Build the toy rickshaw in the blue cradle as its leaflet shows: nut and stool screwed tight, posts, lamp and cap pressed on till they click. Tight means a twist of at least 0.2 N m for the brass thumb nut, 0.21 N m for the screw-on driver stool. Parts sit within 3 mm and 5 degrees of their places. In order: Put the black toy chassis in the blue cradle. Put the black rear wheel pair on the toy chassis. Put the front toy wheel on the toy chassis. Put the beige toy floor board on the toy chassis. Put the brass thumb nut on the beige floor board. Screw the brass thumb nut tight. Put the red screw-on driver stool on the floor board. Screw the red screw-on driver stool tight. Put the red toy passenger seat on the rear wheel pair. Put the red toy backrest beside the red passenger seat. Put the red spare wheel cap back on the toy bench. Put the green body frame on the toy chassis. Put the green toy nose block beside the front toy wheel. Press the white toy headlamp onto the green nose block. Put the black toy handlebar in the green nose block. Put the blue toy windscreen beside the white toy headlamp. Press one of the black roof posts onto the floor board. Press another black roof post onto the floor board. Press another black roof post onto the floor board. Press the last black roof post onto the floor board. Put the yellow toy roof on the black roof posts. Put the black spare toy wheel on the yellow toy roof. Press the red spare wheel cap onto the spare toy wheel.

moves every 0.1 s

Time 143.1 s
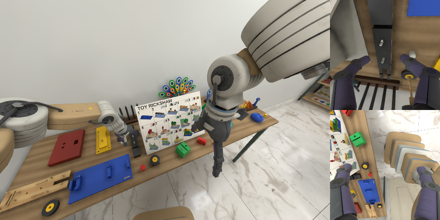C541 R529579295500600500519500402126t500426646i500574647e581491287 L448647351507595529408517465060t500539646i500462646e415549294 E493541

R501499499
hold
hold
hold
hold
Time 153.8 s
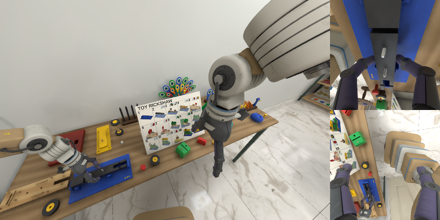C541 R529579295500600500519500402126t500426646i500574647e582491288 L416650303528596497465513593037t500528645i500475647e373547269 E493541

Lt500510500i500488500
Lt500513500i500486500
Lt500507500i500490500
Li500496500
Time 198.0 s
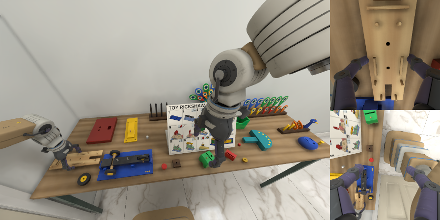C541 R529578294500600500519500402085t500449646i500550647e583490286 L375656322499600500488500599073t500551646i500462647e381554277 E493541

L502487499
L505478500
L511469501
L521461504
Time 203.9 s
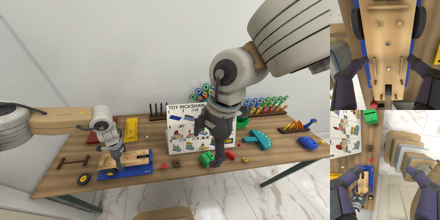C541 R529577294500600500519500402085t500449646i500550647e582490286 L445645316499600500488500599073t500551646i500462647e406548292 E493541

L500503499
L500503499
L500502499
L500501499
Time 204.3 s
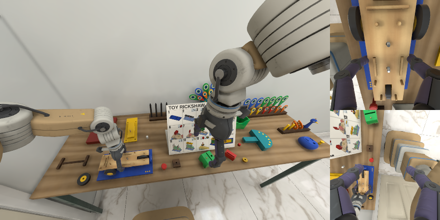C541 R529577294500600500519500402085t500449646i500550647e582490286 L445647316499600500488500599072t500551646i500462647e407549292 E493541

L500501499
hold
L500498499
hold
L500499499
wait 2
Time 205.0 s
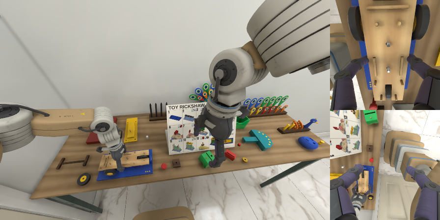C541 R529577294500600500519500402085t500449646i500550647e582490286 L445647316499600500488500599073t500551646i500462647e407549292 E493541

hold
R501500499t500501500 Lt500460493i500551478
R506504501 Lt500480499i500527494
R514510503t500503500i500499500 Lt500501500i500500501
R525518506500499500500t500508500i500491500 Lt500502500i500498500
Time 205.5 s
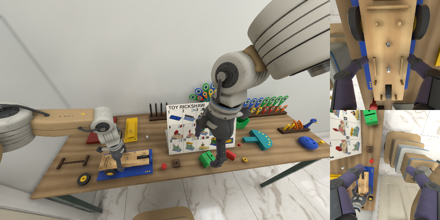C541 R531579295500600500519500402084t500450646i500550647e584491287 L445647316499600500488500599074t500552646i500461647e407549292 E493541

R535526509t500504500i500496500 L500498499t500504500i500496500
R540531512500498500500t500510500i500484499 L500494499t500510500i500484499
R543533513t500500501i500499500 L501488499t500514500i500479499
R544534512501498500500t500496500i500499500e532525502 L501478497t500506500i500485499
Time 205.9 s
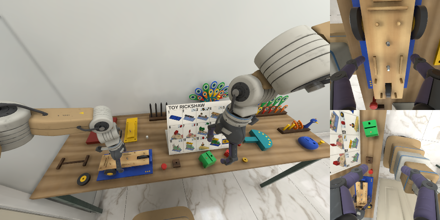C541 R546592300499600499521499402064t500459646i500539646e597500289 L445645316499600500488500599098t500562646i500447647e406548292 E493541

R544534512t500499500i500503500 L502468493t500497500i500494499
R544534512501498499500 L504456486500501500500e495466499
R543533513t500505500i500498500 L506451480500502500500t500496500i500501500e498457497
R543533513501498499500i500493500e530535494 L508446476500503500500e500449495
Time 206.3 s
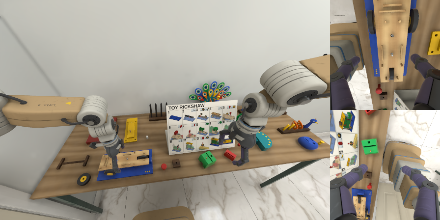C541 R564607305499600499524499403068t500458646i500542646e610512288 L446630312499600501489499599101t500559646i500442646e404536291 E493541

R543533514t500512499i500480497e532541491 L509444472499503500500e499450491
R543533514502498499500t500506499i500492499 L509442471498503500500e500452487
R544534514t500517497i500479495 L509441471498503499500e501450482
R543533513502498499500t500498501i500507502e520532487 L508443471498503499500e501455480
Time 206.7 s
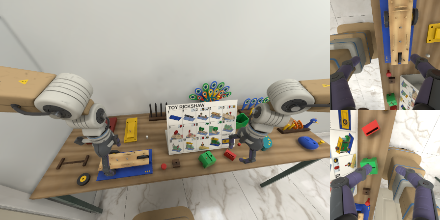C541 R582621310499600499526499404043t500468645i500527645e621526283 L450606301499600501493498600100t500559646i500442646e403515285 E493541

R543533514t500498501i500506502e518533487 L508443470499503500500e500459478
R544533514501499499500e514531488 L508445472499503500500e500465478
R544533514501499499500t500501500i500502500e509527491 L508448474e501466475
R542532514501498499500e506524493 L506460480498502500500e502473479
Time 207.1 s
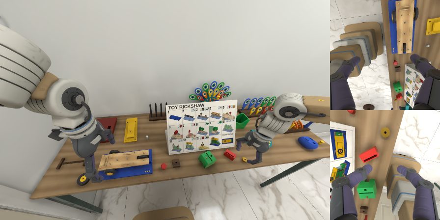C541 R600635315500600498528499404049t500466646i500532647e627538279 L453585290500600502497498600100t500559646i500442646e402499276 E493541

R539529513t500500501 L504472485
R530522511502499500500t500505499i500492499 L502485492
R519514508t500501500i500499500
R509506504
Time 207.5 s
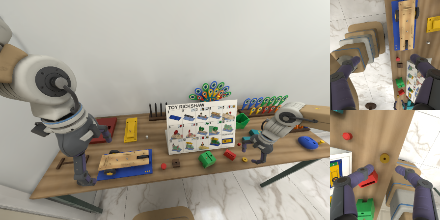C541 R613645319499600499530499405041t500470646i500528646e628544278 L454577287500600501498499600100t500559646i500442646e402494271 E493541

Ri500503501
R499498499
hold
hold
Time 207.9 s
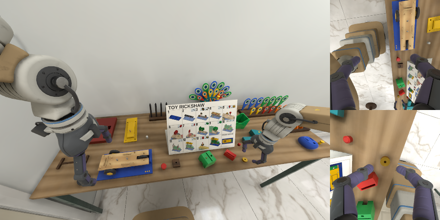C541 R614646320500600500530500405045t500469646i500531647e628544278 L454577287499600500498500600100t500559646i500442646e402494271 E493541

hold
hold
R499498500 L499500498
hold
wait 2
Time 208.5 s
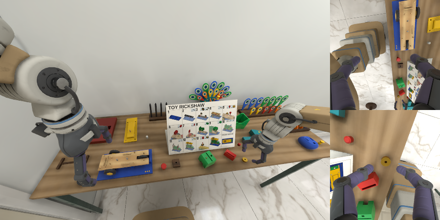C541 R614646320500600500530500405045t500469646i500531647e628544278 L454577287500600500498500600100t500559646i500442646e402494272 E493541

R499503498500504499500
R498509498500509499500
R498515497500512500500
R498518498500512500500
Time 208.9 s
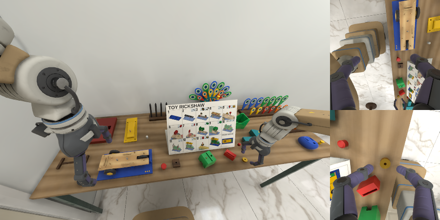C541 R613651320500600499518499402045t500469646i500531647e627546279 L454577287500600500498500600100t500559646i500442646e402494272 E493541

R499517498501509500500
R499514499
R499509499
R499505499
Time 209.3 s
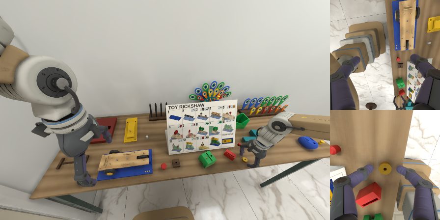C541 R613657320500600500512500401045t500469646i500531647e625550280 L454577287500600500498500600100t500559646i500442646e402494271 E493541

hold
hold
R499499499
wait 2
Rt500505500i500495500
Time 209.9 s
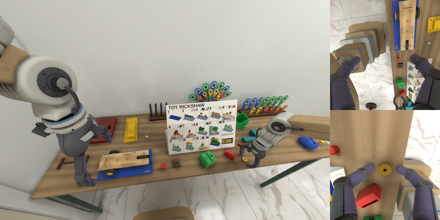C541 R613657320500600500512500401045t500469646i500531647e625550281 L454577287500600500498500600100t500559646i500442646e402494272 E493541

hold
Rt500505500i500495500
Rt500505500i500495500
Rt500505500i500495500
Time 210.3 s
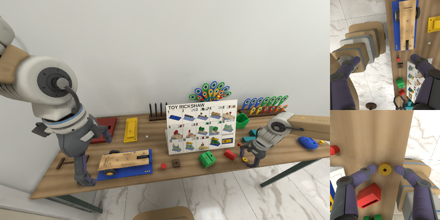C541 R613657320500600500512500401034t500476646i500526647e625550281 L454578287500600500498500600100t500559646i500442646e402494272 E493541

Rt500505500i500495500
Rt500505500i500495500
Rt500505500i500495500
Rt500505500i500495500
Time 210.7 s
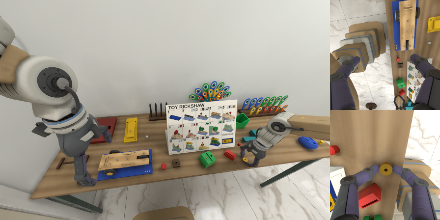C541 R613657320500600500512500401023t500482646i500522647e625550281 L454577287500600500498500600100t500559646i500442646e402494272 E493541

Rt500505500i500495500
Rt500501500i500498500
Rt500504498i500492497
Rt500508496i500486495
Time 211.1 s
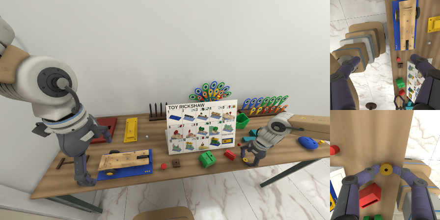C541 R613657320500600500512500401021t500483646i500520646e625550281 L454577287500600500498500600100t500559646i500442646e402494272 E493541

Rt500511496i500483494
Rt500510496
Rt500510496
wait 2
R500494499
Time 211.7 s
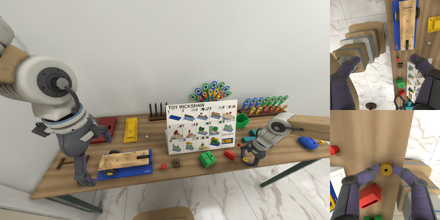C541 R613657320500600500512500401019t500484646i500520646e625550281 L454577287500600500498500600100t500559646i500442646e402494272 E493541

R499488499
R495480499500497500500
R489474500500492499500
R477470502500484499500
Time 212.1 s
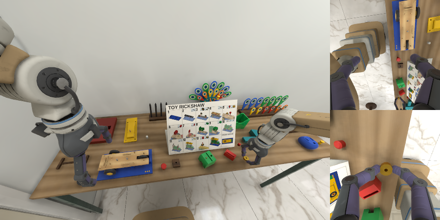C541 R611651320500600501517501402019t500484646i500520646e626547279 L454577287499600500498500600100t500559646i500442646e402494272 E493541

R466468504499476500500
R457467505499469500500 L498499499
R453467506499465500500
R453468506499465500500e479481523
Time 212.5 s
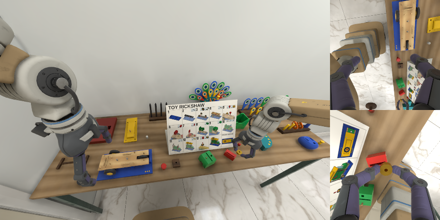C541 R596638322501600500555500416019t500484646i500520646e623541284 L454577287499600500498500600100t500559646i500442646e402494271 E493541

R452468506500465500500e474480524
R452467506500465500500e473479523
R453468506500466500500
R453468505499466500500
